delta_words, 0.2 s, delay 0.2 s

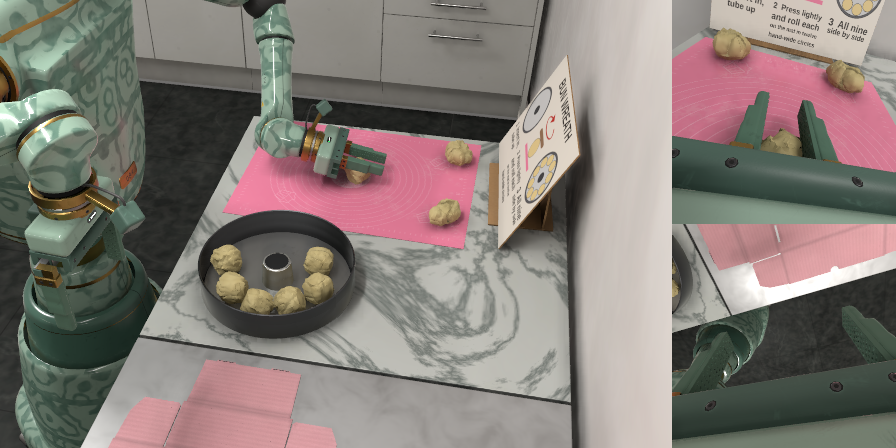R -288 656 677, 0 100 0, -26 0 -97, 110. L 83 925 1294, 97 20 -16, -17 0 -99, 31. Base. Camera 964, 0 64 77, 100 0 0

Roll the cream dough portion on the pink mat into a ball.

R right 0 L left 38 up 3 near 61 tipaway 0 close 3 B500500500
